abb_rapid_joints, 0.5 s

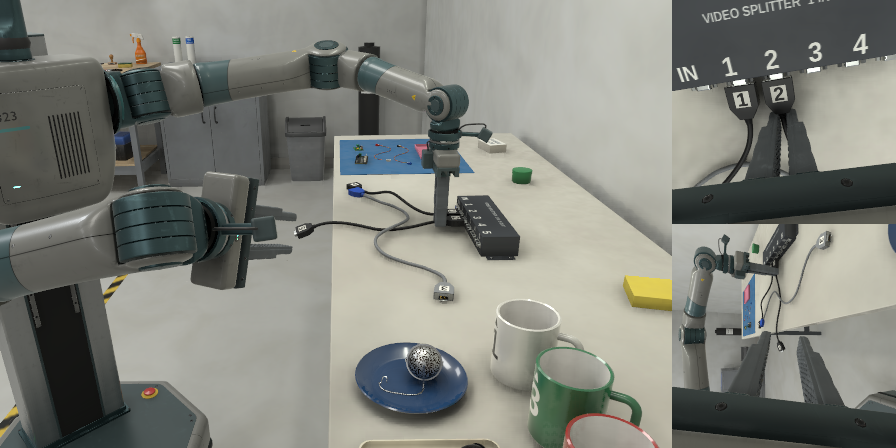R joints 75 5 -46 47 -66 89 19, 709 109 186, -33 86 -38, 14 -35 -92, 34. L joints 109 65 -121 71 -78 79 47, 608 637 25, 0 0 -100, 70 -72 0, 9. Torso joints 628. Camera 1267 -337 484, -66 65 -37, 71 71 -2
T_ROB_R: MoveAbsJ [75.2,5.1,-45.8,46.9,-65.6,89.3,19.1], vmax, fine, tool0;
T_ROB_R: g_MoveTo 34.2;
T_ROB_L: MoveAbsJ [108.6,65.2,-121.0,70.7,-78.0,79.3,46.6], vmax, fine, tool0;
T_ROB_L: g_MoveTo 8.6;
Set_torso [627.9];

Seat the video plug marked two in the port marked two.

T_ROB_R: MoveAbsJ [75.1,5.3,-45.8,47.3,-65.6,89.3,19.3], vmax, fine, tool0;
T_ROB_L: MoveAbsJ [108.8,65.2,-121.0,70.7,-78.0,79.5,46.6], vmax, fine, tool0;
T_ROB_L: g_MoveTo 23.6;
